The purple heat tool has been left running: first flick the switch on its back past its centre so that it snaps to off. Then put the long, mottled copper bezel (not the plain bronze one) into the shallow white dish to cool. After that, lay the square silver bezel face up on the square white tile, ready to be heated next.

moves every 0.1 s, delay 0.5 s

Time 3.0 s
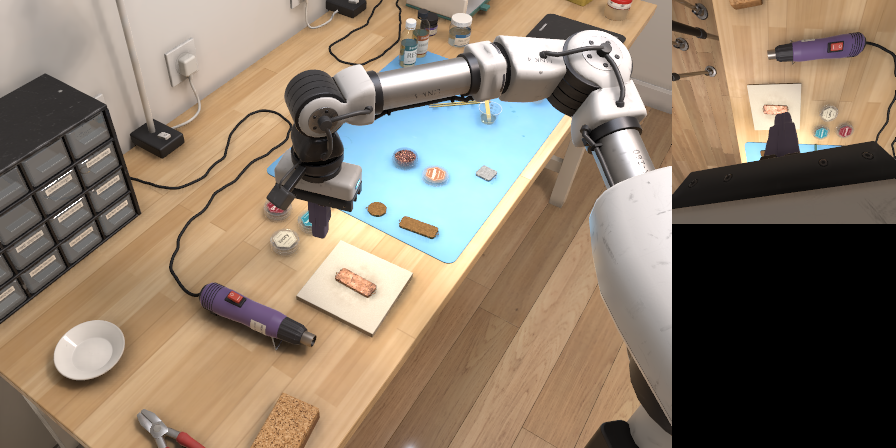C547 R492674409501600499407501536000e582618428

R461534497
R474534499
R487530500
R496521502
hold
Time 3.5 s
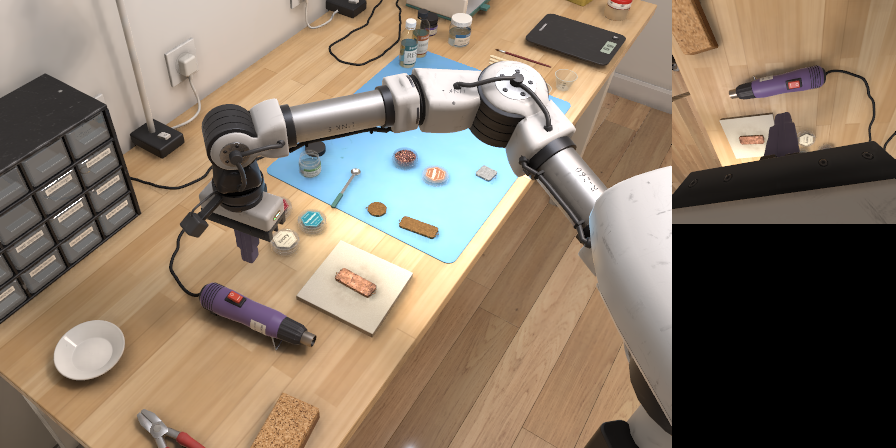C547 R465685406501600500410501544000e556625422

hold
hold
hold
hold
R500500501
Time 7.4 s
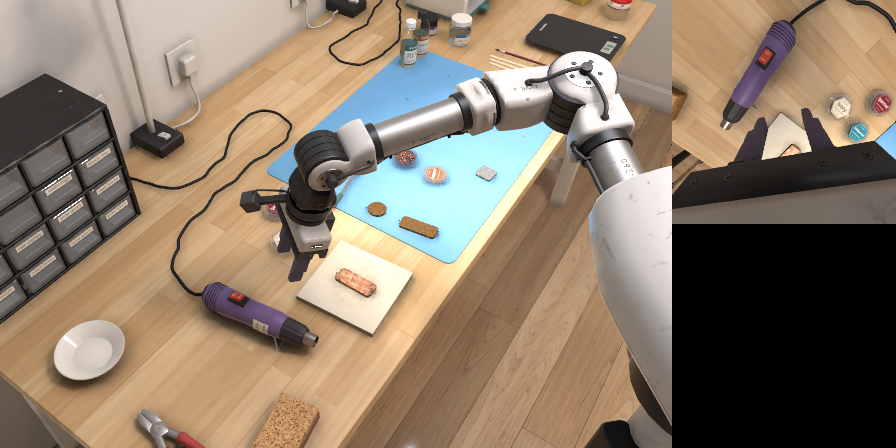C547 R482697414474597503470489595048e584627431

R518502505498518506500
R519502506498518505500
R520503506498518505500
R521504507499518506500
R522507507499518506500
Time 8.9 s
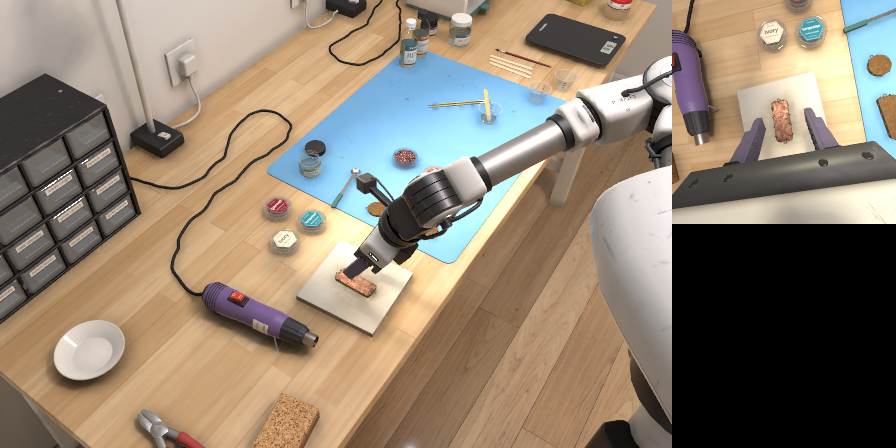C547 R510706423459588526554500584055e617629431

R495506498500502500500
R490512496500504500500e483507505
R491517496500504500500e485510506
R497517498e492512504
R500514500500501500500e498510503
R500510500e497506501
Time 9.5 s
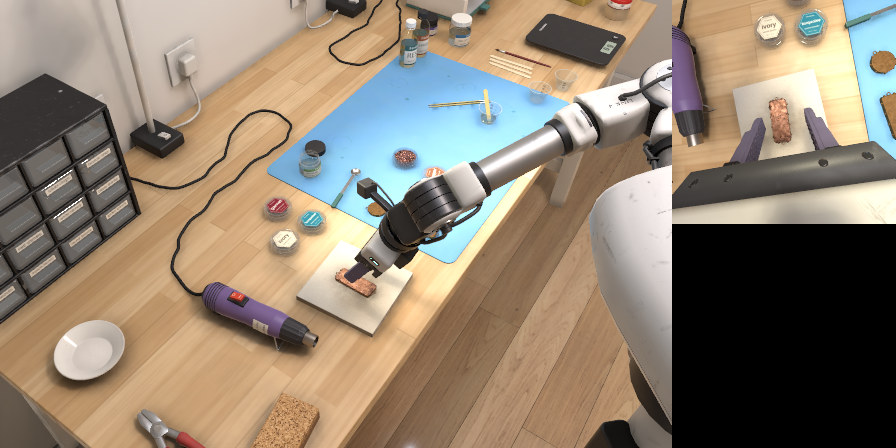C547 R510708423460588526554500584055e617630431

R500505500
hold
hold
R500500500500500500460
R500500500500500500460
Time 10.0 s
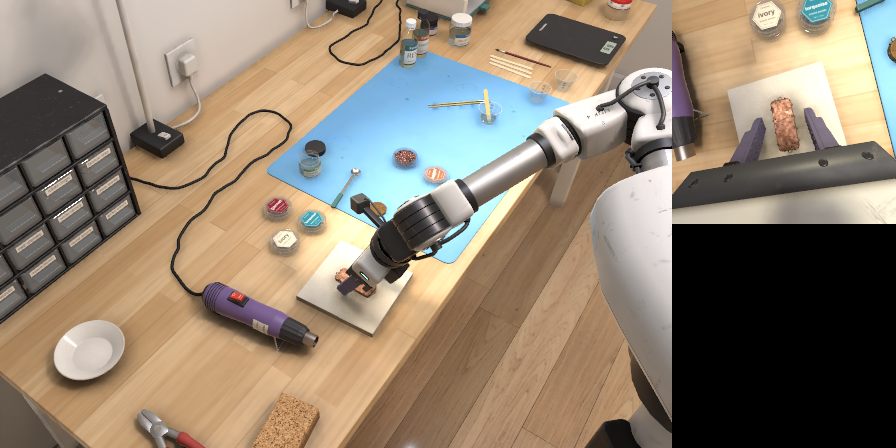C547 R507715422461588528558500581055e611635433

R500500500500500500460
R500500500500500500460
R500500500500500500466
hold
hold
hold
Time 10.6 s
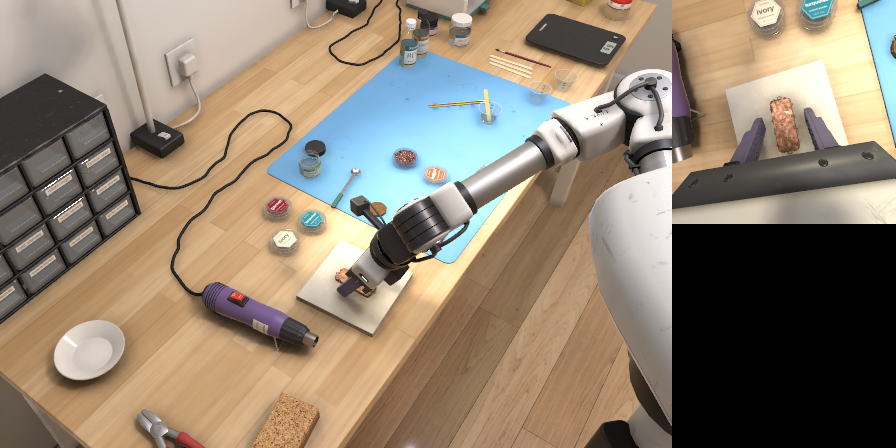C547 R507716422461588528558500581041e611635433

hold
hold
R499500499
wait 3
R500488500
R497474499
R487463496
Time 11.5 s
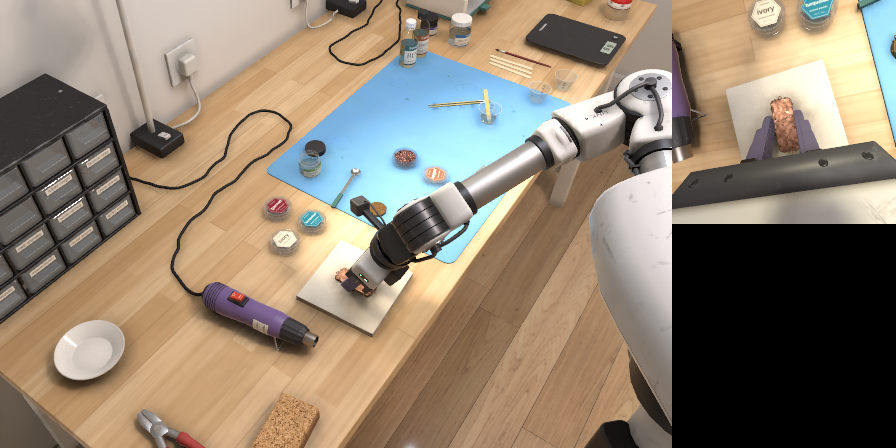C547 R507716421461588528558500581028e611635433

R475461493
R462467488e462482499
R453475484e451487499
R447485482
R444492482501500501500
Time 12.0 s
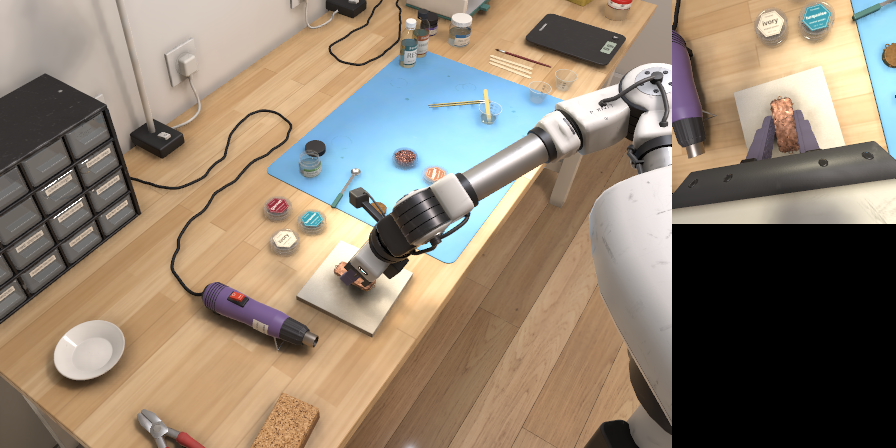C547 R506709421461588528558500581028e611633432

R444497482
R444499481
R444500481
R444500482
R444500482
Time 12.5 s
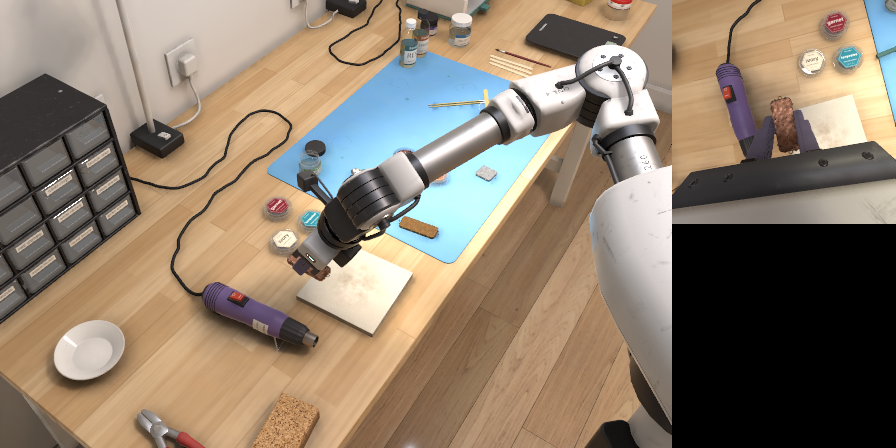C547 R485696414461588528558500581028e592625432

R444500482
R444500481
R444500482
R444500482501500501500
R444500482
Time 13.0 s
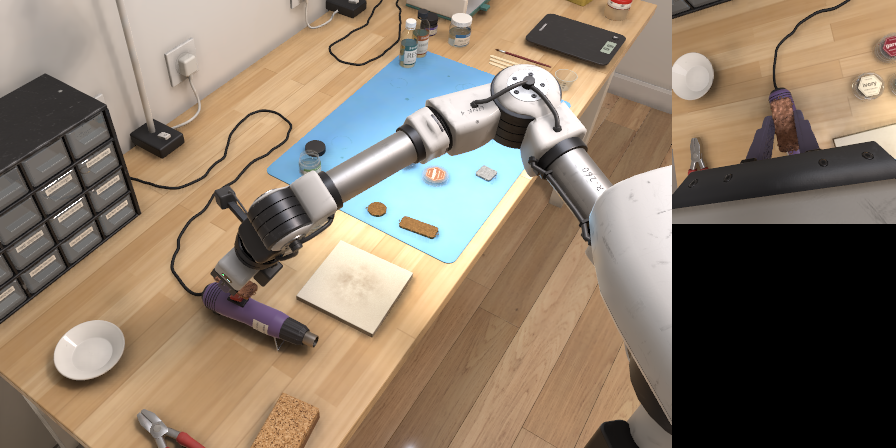C547 R456696405461588528558500581028e563629426

R444502482
R444505483
R448513484
R455518486
R471523491
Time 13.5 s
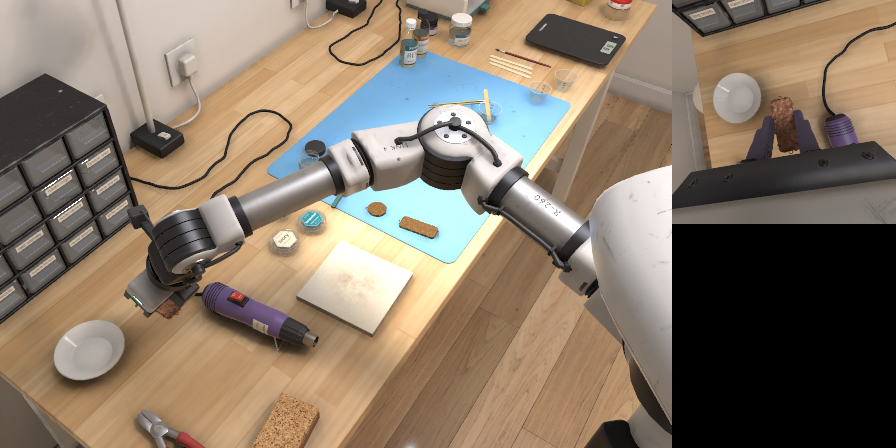C547 R428696395461588528558500581028e538635411

R486523497
R496516501
R499506501501500501500
hold
hold
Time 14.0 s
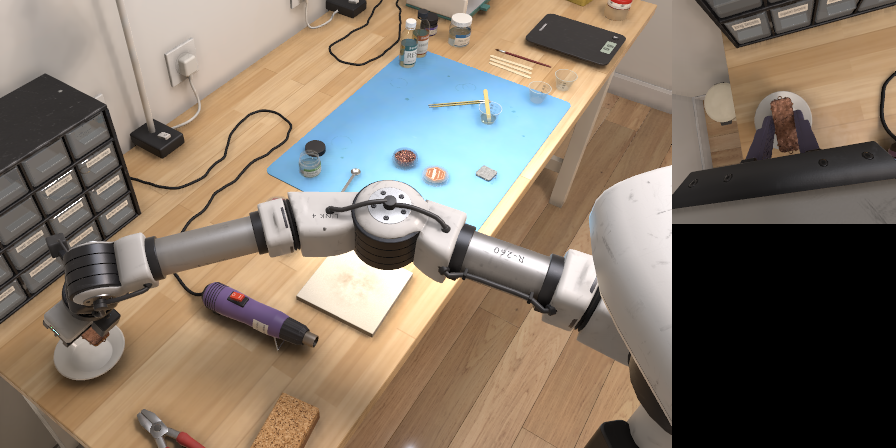C547 R403702387462588527558500581028e516644385

hold
R500500500
R500501500
R501508499
R503516499
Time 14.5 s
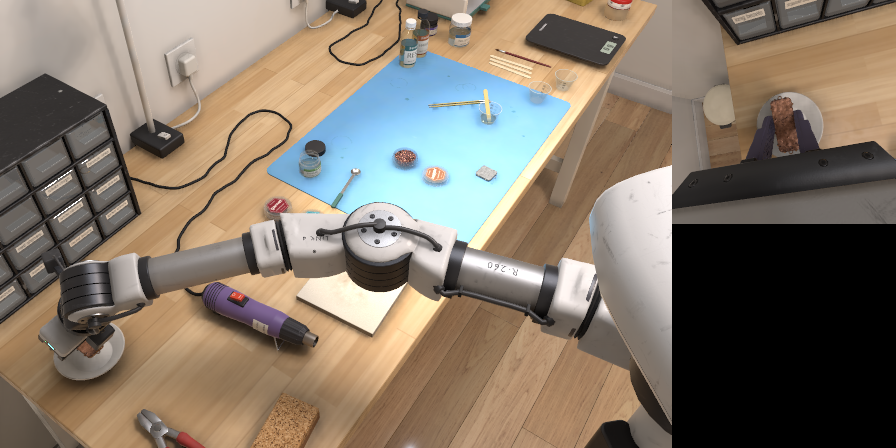C547 R401707386461587529558500581028e514648380

R503520499
R502517500
R501513500
R501509500499500500519
hold
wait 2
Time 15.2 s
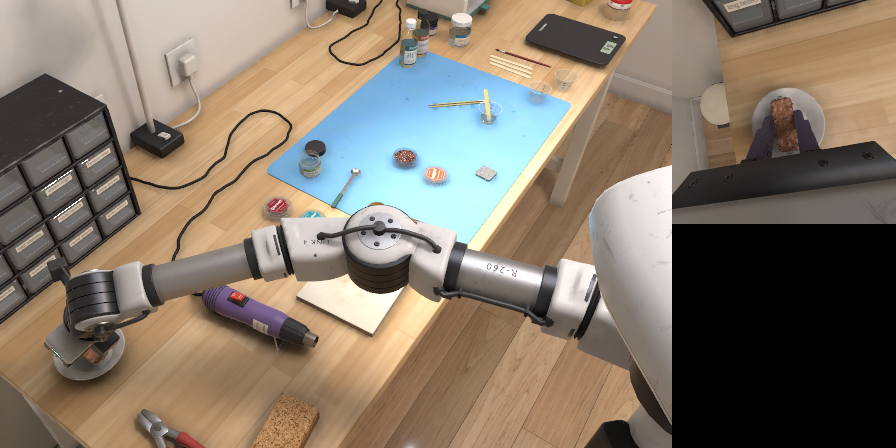C547 R402712386461587529558500581028e514651381

hold
hold
hold
hold
R500502500
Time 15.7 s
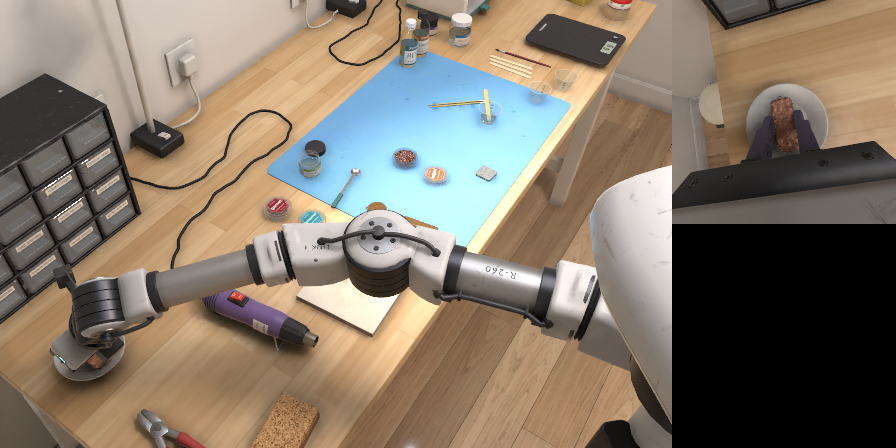C547 R402716386460587528558501581028e514653381

R500500500
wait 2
R500487501
R502474502
R510462507
R521461513
R533466522500500499500
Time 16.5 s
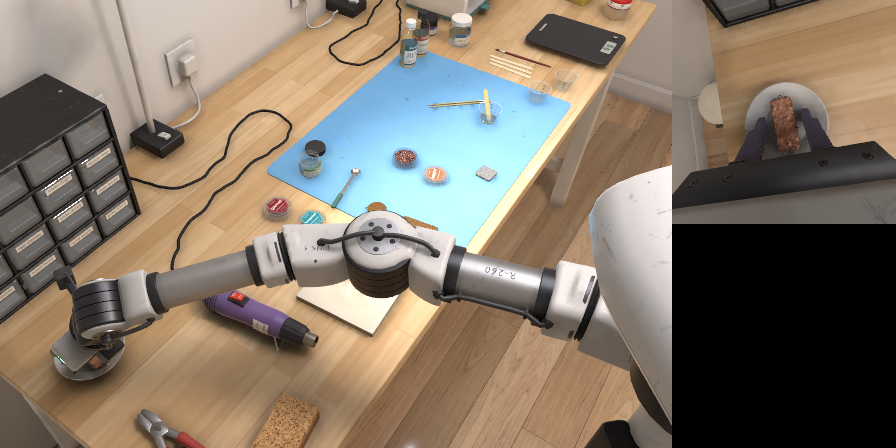C547 R402717386461588528558500581047e514653381

R542476527499500498500
R548486530498501497500
R550493531497501497503e541482544
R551499531497500496500e543486540
R552501532497500496504e544490537
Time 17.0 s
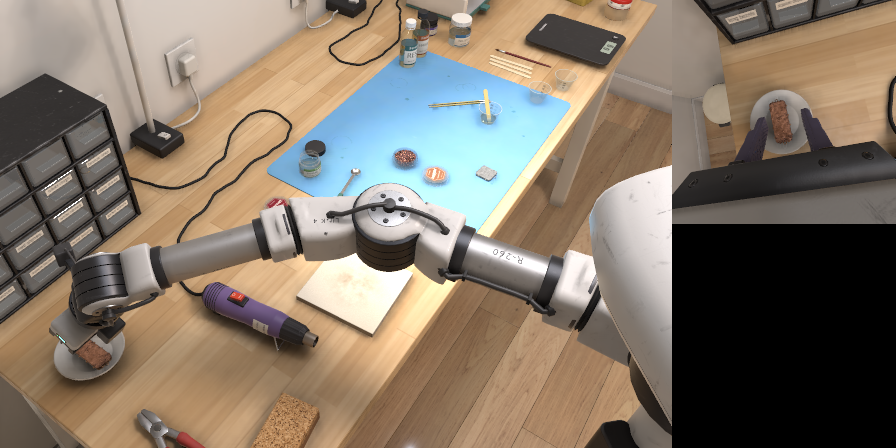C547 R408702390460587528558500581047e521642393

R551501532497501496500e544494533
R551501532497501496500
R551502531497501495500
R552502531497501495503
R552501531496501495500
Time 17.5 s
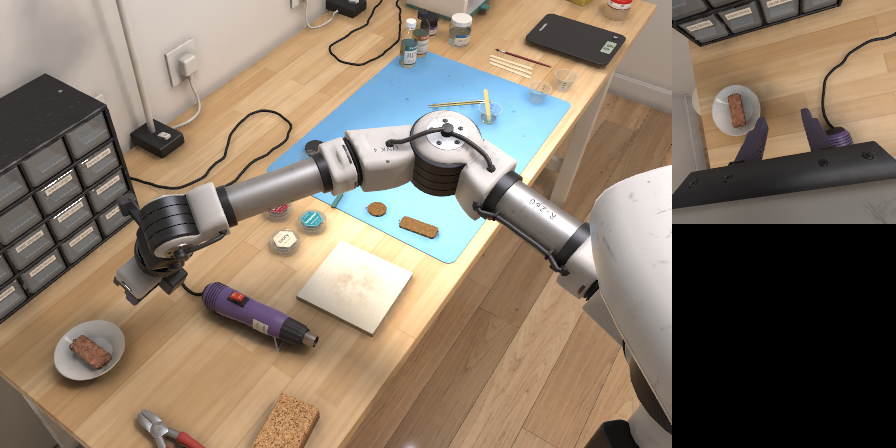C547 R429696403463589526559500581047e537635411

R551501532496501496500
R551501532496501495500
R551501532496501495503
R551501531497501495500
R551501531497501495500
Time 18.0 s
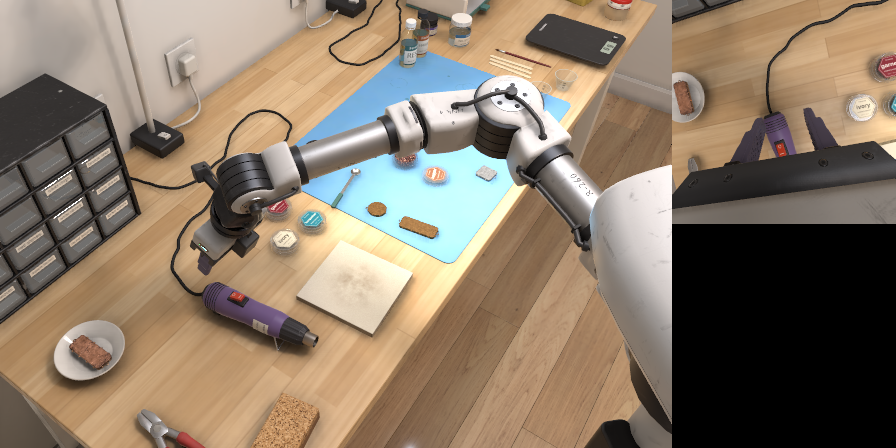C547 R455696418470593523560500580054e560632425

R550501531496501495500
R550501532496501495503
R550501531496501496500
R550500530497501496500
R551500531497501495500
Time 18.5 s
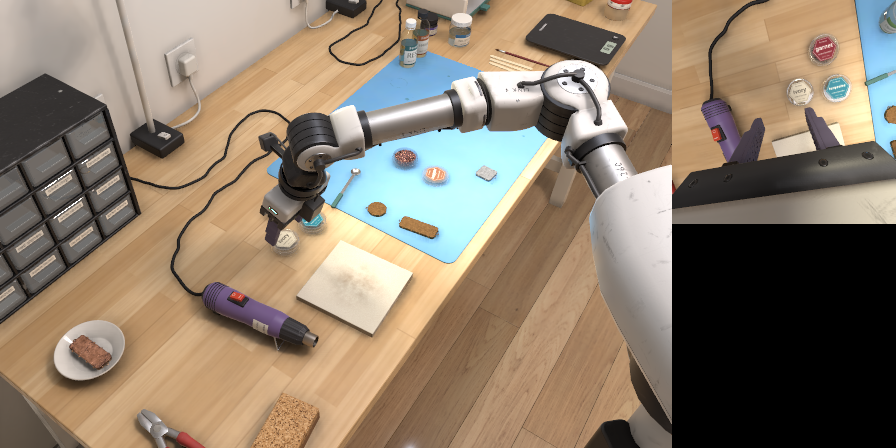C547 R481696434477596517561501579057e584631432

R551500531497501495500
R550501532497501495500
R550501531497501496500
R550500531497501496500
R551500531497501496500
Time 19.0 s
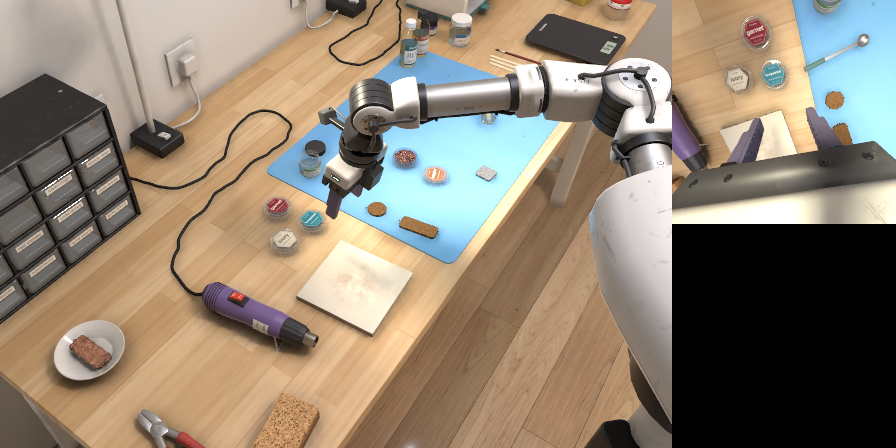C547 R506697450484598511562501578060e605631433

R550500532497500496500
R550501532497500496500
R550501532498501496500
R551502531498501496500
R550505531498501497500
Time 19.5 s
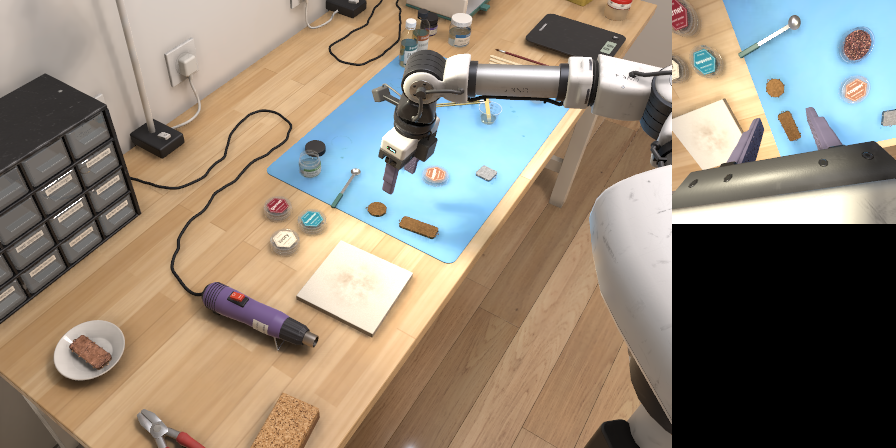C547 R532697465491599506563501578060e621631430

R548510530498500497500
R543518527
R536525523
R523528514
R510526507
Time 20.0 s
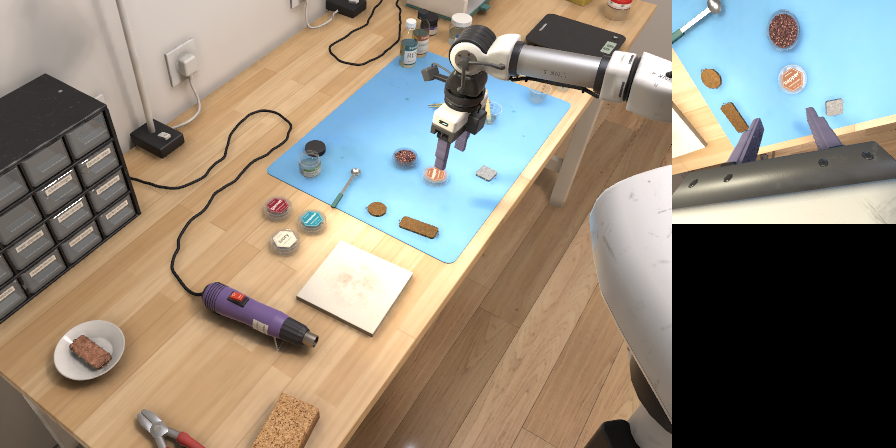C547 R558697481498600502564500577060e631632427

R502517501
hold
hold
hold
hold
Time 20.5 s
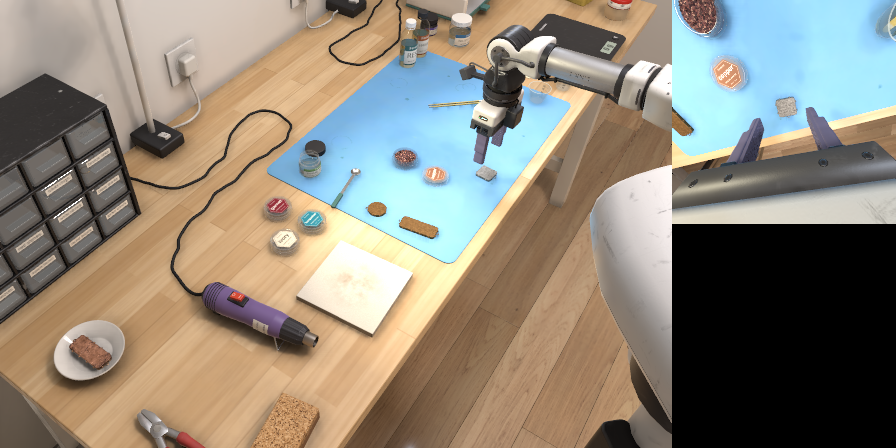C547 R577707493500600499564501577060e636638426

R500507499500501500500
R501515497
R501519497500501500500
R501516497
R500512498
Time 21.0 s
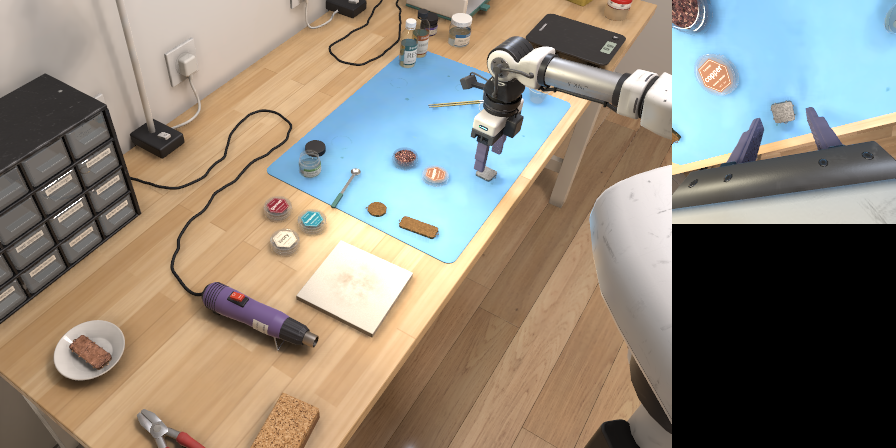C547 R578711493500600500564500577060e636640426

R500508499
R500504500
hold
hold
R500500500500501500460
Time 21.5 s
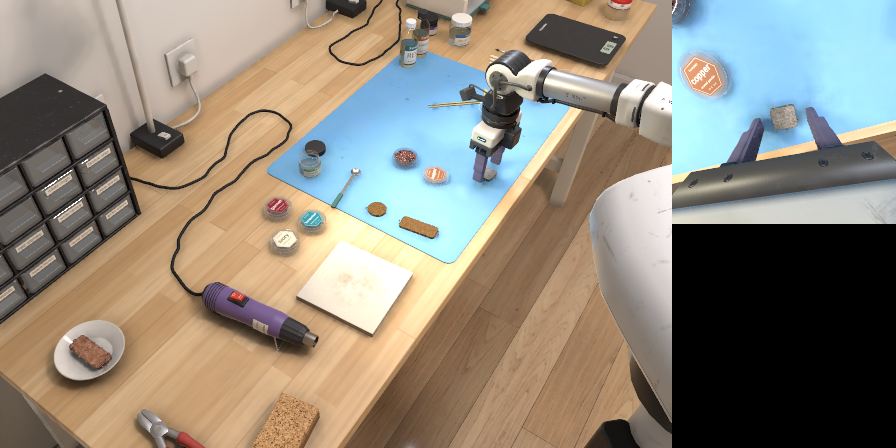C547 R578718492500600500565500576060e637643426

R500500500500501500460
R500500500500500500460
hold
R500500500500500500460
R500500500500500500460
R500500500500500500490
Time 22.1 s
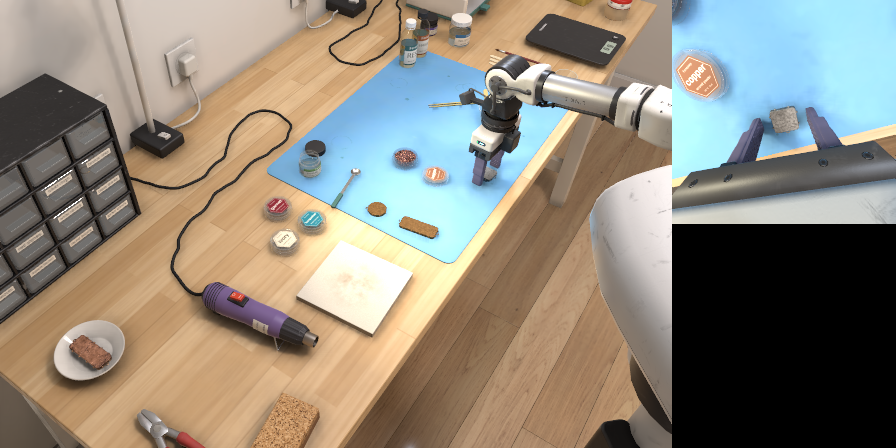C547 R578719492500600500566500575060e637644426

R500500500500500500490
R500500500500500500490
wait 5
R499489500
R497476497
R489466489
R480466479
R470474469e500486498
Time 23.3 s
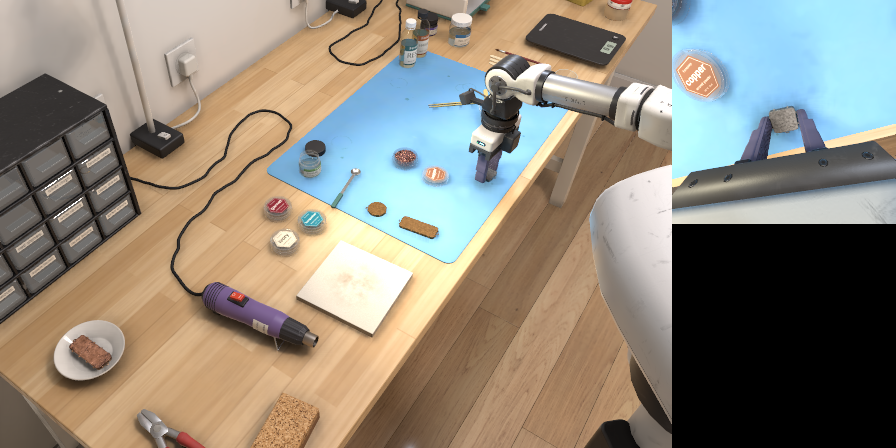C547 R578719492500600500565500576037e637644426

R465482463
R462491460
R461495459
R460498459
R461499459
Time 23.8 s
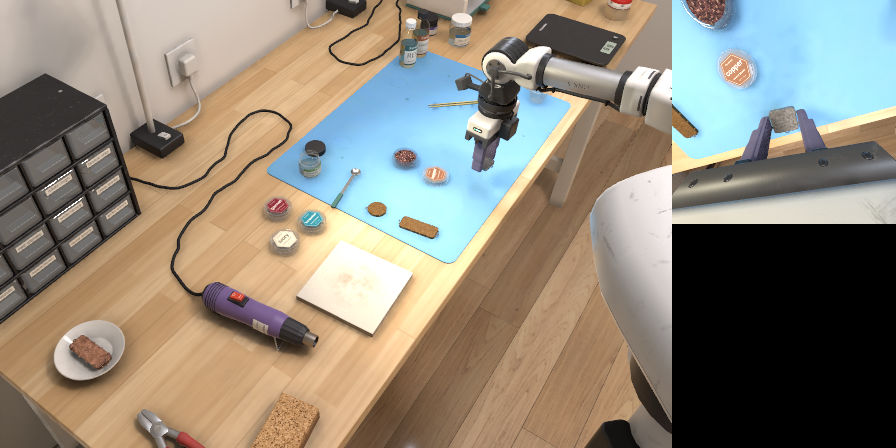C547 R573706487500600500565500576037e637638425

R461500459
R461500459
R460500459
R461500459
R461500459
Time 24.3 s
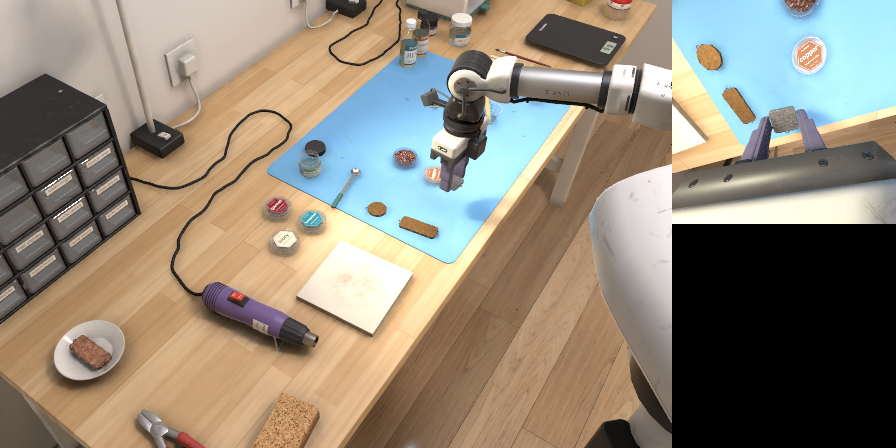C547 R553703467501600500565499576037e634633426

R461500459
R461501459
R462503459
R463506461
R467510465
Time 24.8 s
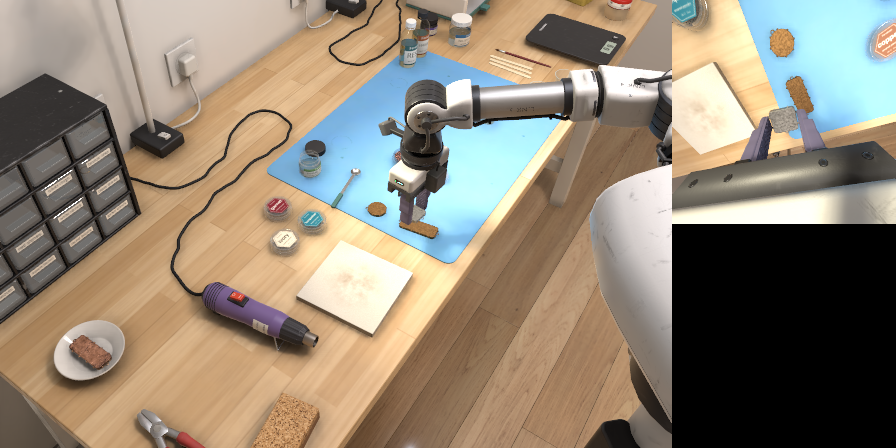C547 R533703446501600500565499576037e622631430

R476514475
R487516486
R495511495
R498505498
hold
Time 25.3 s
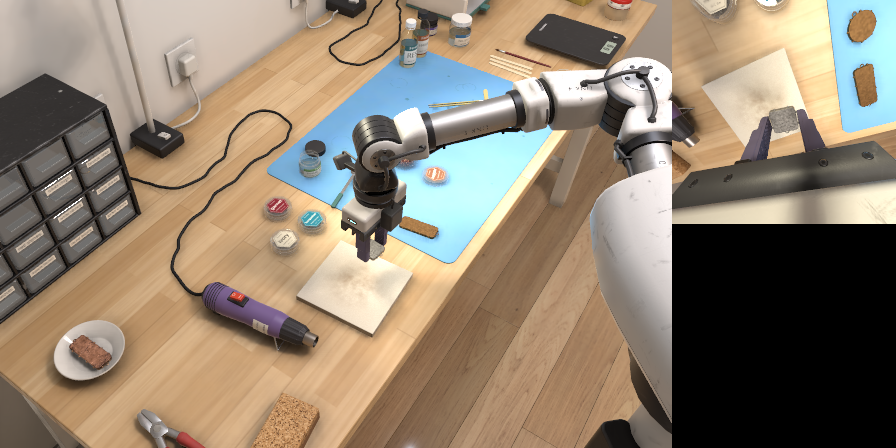C547 R514704426501600500565499576037e604631433

hold
hold
R500506500
R500513499
R500516498
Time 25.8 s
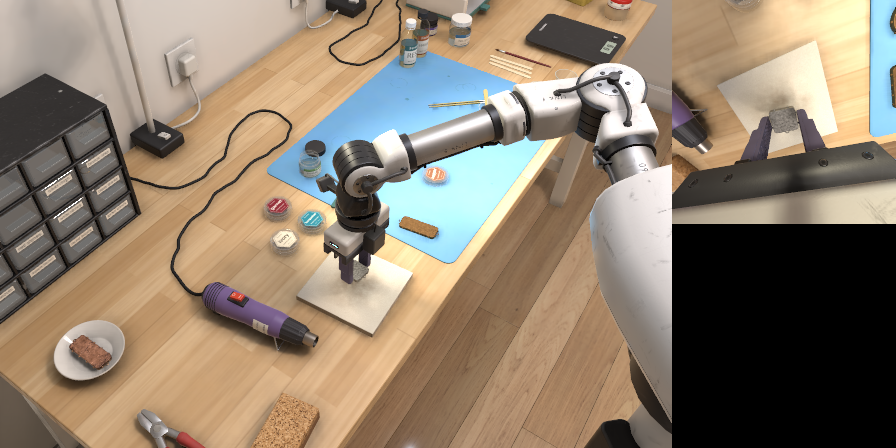C547 R509710420500600500565500576037e596634434

R500514499
R500510499
R500507500
hold
hold
R500500500
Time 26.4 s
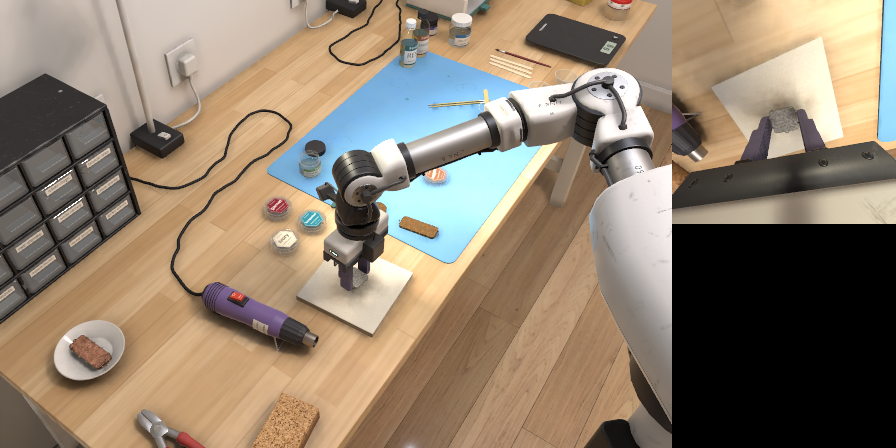C547 R509714420500600500565500576037e595636434

hold
hold
R500500500500500500519
hold
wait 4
R500495500
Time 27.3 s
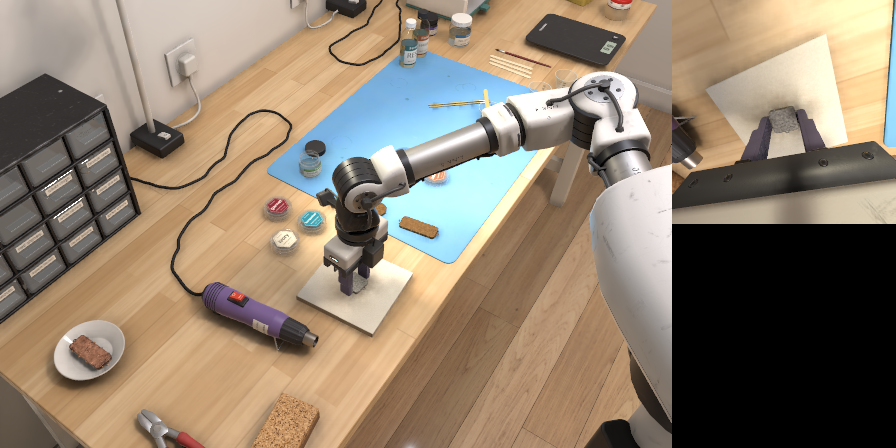C547 R509717420500600500565500576037e595637434

R500486500
R502474499500500500516
R504465497
R508460494500500500535
R512458490
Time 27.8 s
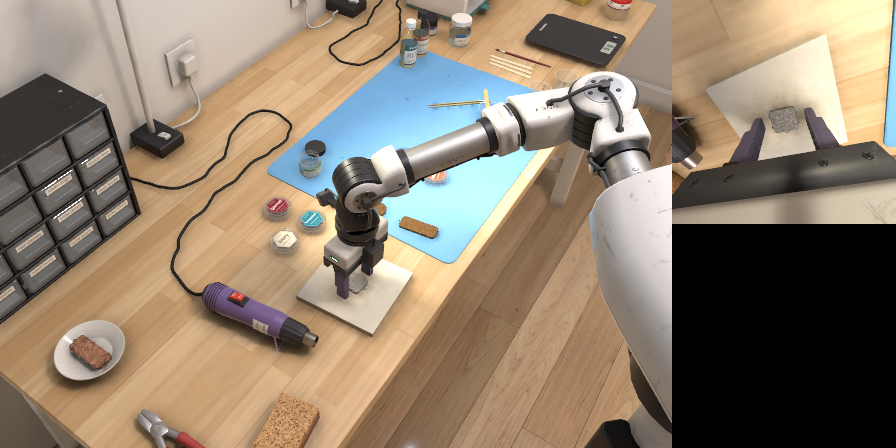C547 R509717420500600500565500576056e595637434

R516459487500500500536
R518462484
R518469484499500500510
R516477486e515490495
R511485491e510495497
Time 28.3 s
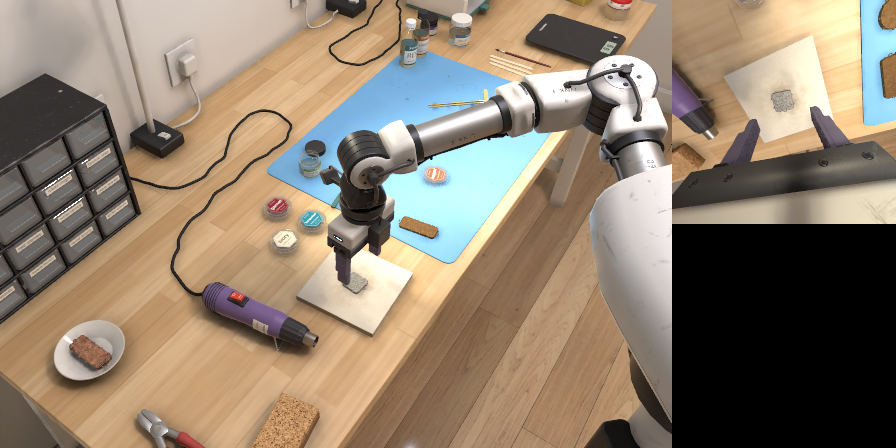C547 R511701418500600500565500576079e598630433

R505493496500500499500e504498499
hold
hold
hold
hold
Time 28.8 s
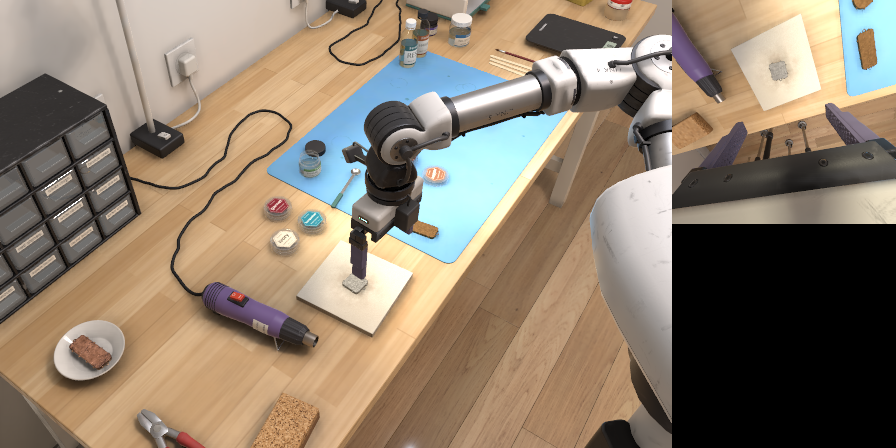C547 R519685411499600500565500576110e607620430

hold
hold
hold
hold
hold
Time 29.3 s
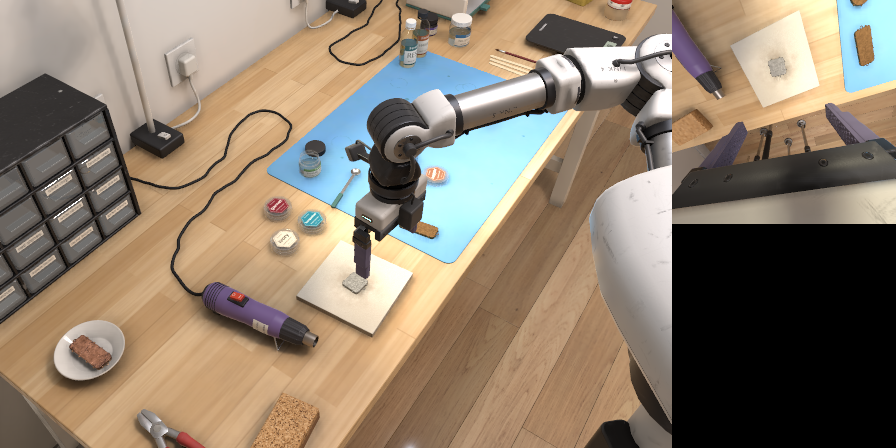C547 R520684410500600500565500576110e608620430

hold
hold
hold
hold
hold
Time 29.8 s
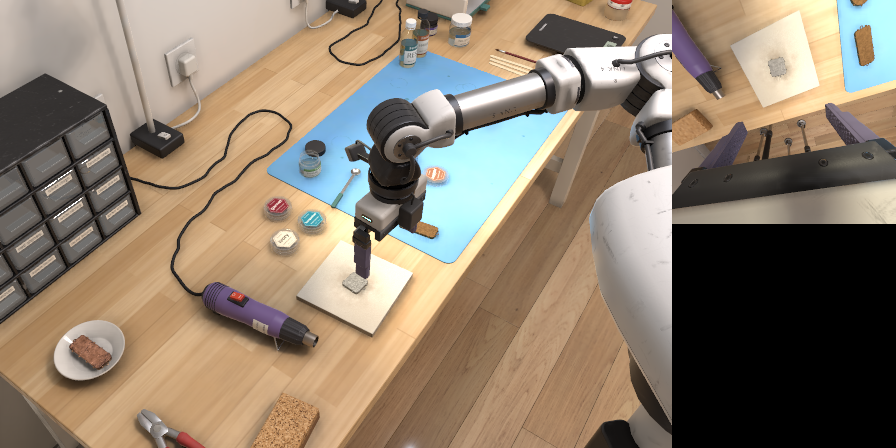C547 R520684410500600500565500576110e608620430

done
